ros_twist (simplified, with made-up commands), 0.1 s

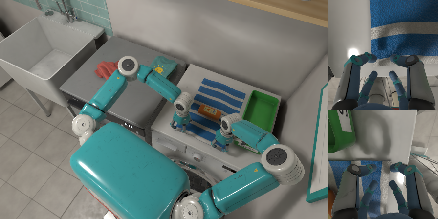R 423 -219 884, -1 -1 -100, -80 60 0, 40, tips 0 -27 123, 26 0 123, 0 27 123, -26 0 123. L 392 0 887, 0 0 -100, 79 -62 0, 40, tips 0 27 123, 26 0 123, 0 -26 123, -26 0 123. Base. Camera -111 -249 1871, 45 32 -83, 59 -81 1

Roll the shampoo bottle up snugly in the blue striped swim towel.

right_twist: {linear: {x: 0.001, y: 0.002, z: -0.068}, angular: {x: 0.03, y: -0.05, z: 0.01}}
right_gripper: {position: 0.040}
right_thumb: {thumb_x: 0.000, thumb_y: 0.000, thumb_z: 0.000}
right_index: {index_x: 0.000, index_y: 0.000, index_z: 0.000}
right_middle: {middle_x: 0.000, middle_y: 0.000, middle_z: 0.000}
right_ring: {ring_x: 0.000, ring_y: 0.000, ring_z: 0.000}
left_twist: {linear: {x: 0.002, y: 0.002, z: -0.072}, angular: {x: 0.00, y: 0.00, z: 0.00}}
left_gripper: {position: 0.040}
left_thumb: {thumb_x: 0.000, thumb_y: 0.000, thumb_z: 0.000}
left_index: {index_x: 0.000, index_y: 0.000, index_z: 0.000}
left_middle: {middle_x: 0.000, middle_y: 0.000, middle_z: 0.000}
left_ring: {ring_x: 0.000, ring_y: 0.000, ring_z: 0.000}
cmd_vel: {linear: {x: 0.000, y: 0.000}, angular: {z: 0.00}}
